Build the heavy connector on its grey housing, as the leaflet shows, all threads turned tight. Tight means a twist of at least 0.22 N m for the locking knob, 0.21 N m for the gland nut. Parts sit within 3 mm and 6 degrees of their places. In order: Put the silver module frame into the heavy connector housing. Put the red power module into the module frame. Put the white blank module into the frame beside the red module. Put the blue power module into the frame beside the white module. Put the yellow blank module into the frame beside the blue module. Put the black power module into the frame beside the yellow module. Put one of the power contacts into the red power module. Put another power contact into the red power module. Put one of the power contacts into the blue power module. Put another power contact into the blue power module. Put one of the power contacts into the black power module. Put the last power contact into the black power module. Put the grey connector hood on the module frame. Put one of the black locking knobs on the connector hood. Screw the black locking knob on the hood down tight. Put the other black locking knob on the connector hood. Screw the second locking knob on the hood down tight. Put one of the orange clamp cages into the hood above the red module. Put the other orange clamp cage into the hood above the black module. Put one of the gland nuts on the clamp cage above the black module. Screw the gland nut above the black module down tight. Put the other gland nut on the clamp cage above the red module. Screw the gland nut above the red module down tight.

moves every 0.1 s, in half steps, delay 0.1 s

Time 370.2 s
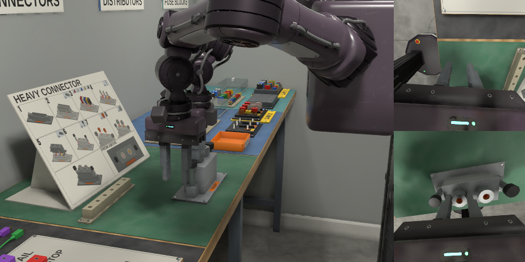C515 R504594532500600500535500594030e545471573 L494587473500600500407500536031e522501407

hold
R503498503500546500500
R503498503500592500500
R503498503500608500500
R503498503500610500500
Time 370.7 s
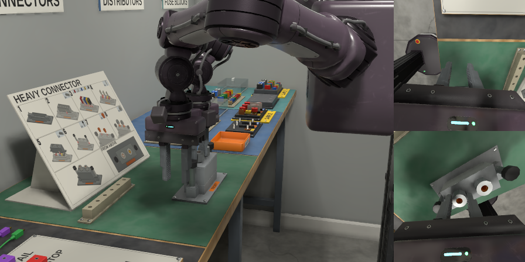C515 R504594532500600500579500561030e542475578 L494587473500600500407500536031e521501407

R503498503500610500500
R503498501500610500500
R503498501500608500500e486526520
R503498501500608500500
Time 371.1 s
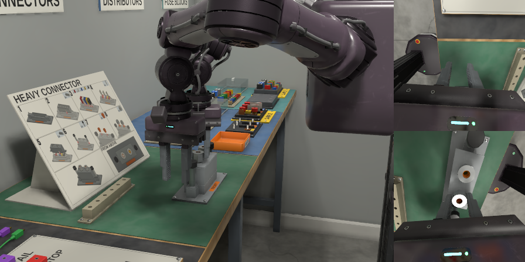C515 R504594532500600500600500493029e540480584 L494587473500600500407500536031e521501407

R503498501500610500500
R503498501500610500500
R503498501500608500500
R503498501501608502500e490526514
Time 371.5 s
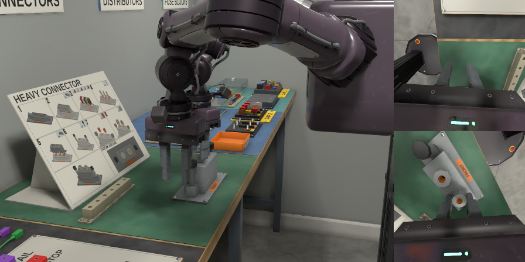C515 R504594532500600500562500421029e537486588 L494587473500600500407500536031e522501407

R503498501501608502500
R501498502500610500500
R501500504500610500500
R501500504501608502500e493524509
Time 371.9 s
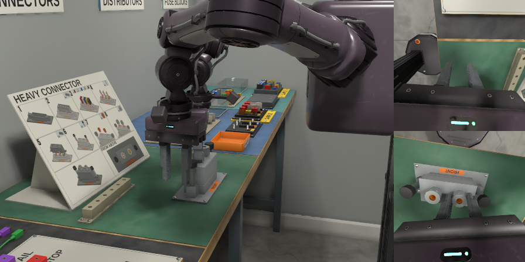C515 R504594532500600500483500401029e535493592 L494587473500600500407500536031e522501407

R501500504501608502500
R501500504500610500500
R501500504500610500500e496512501
R501500504500608500500e499500496
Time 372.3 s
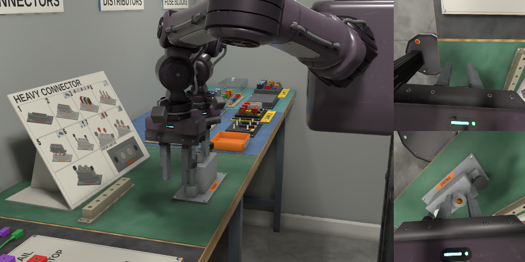C515 R504594532500600500416500446029e533499595 L494587473500600500407500536031e521501407

R501500504501608502500e500496496
R503500503501610502500e499500496
R503500503500610500500e497506499
R503500503500608500500e499500496
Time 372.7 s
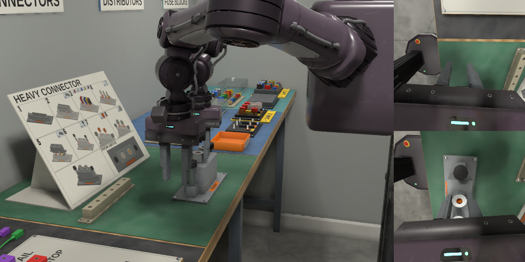C515 R504594532500600500403500526029e534498595 L494587473500600500407500536031e521501407

R503500503500608500500e499500496
R503500503500610500500e499500496
R503500503500610500500e497506499
R503500503500600500510
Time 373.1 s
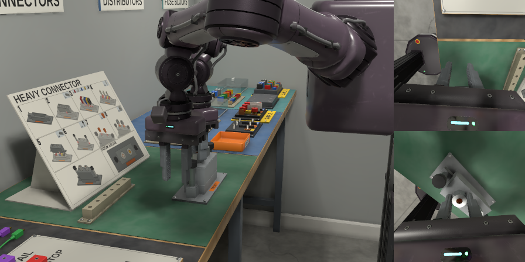C515 R504594532500600500454500589029e533499595 L494587473500600500407500536031e521501407

R503498503500562500508
R503498503500522500500
hold
hold
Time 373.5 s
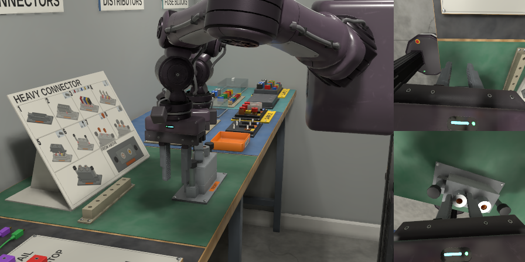C515 R504594532500600500491500600029e533501596 L494587473500600500407500536031e521501407

hold
hold
hold
hold
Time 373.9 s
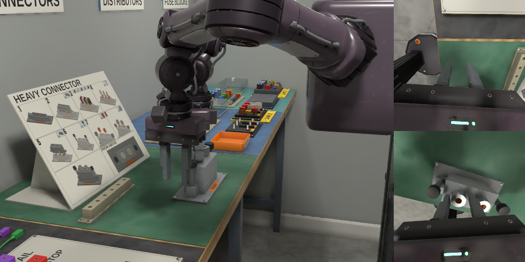C515 R504594532500600500491500600037e533501596 L494587473500600500407500536031e521501407

hold
hold
R503500501500456500500
R503500501500410500500e504476488
R503498501500396500500
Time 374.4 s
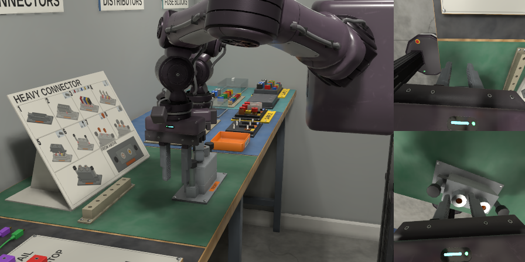C515 R504594532500600500468500595037e533499595 L494587473500600500407500536031e522501407

R504498500500394500500
R504498500500394500500e505474485
R503498501500394500500
R503498501500394500500e507472485
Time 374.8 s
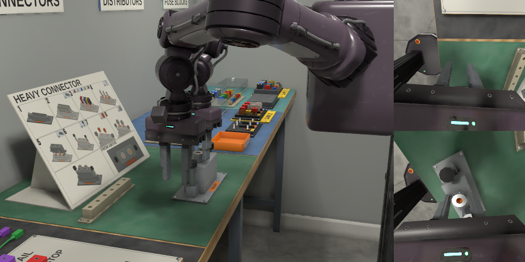C515 R504594532500600500414500551037e535494593 L494587473500600500407500536031e522501407

R503500503500394500500
R503500501500396500500e508472482
R503498501500396500500
R501498502500396500500
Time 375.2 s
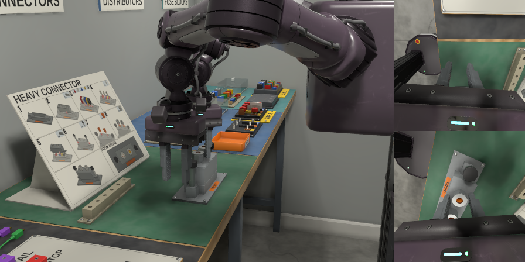C515 R504595532500600500404500473037e536488589 L494587473500600500407500536031e522501407

R503498501500402500463e507474480
R503498501498438501500
hold
R503500503500498500500
